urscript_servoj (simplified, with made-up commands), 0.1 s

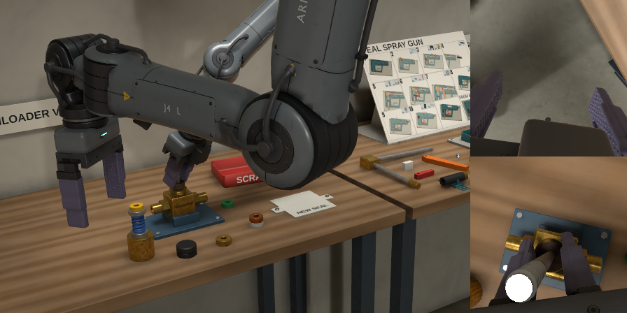R joints 42 44 -88 80 -22 -44 -62, 511 -309 954, 46 -16 -87, -33 -94 0, 28. L joints 6 -3 -20 95 -4 -102 24, 438 91 1071, 0 0 -100, 0 -100 0, 94. Torso joints 728. Base. Camera -50 794 1421, 34 -88 -33, -94 -34 -5
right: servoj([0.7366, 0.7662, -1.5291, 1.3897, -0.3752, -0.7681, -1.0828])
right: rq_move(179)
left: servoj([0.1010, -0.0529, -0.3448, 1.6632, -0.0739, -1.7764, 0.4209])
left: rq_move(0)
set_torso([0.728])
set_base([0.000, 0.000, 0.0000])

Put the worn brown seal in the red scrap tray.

right: servoj([0.7540, 0.8021, -1.4985, 1.4582, -0.4264, -0.8007, -1.0601])
right: rq_move(255)
left: servoj([0.1053, -0.0546, -0.3457, 1.6561, -0.0736, -1.7722, 0.4217])
set_torso([0.729])
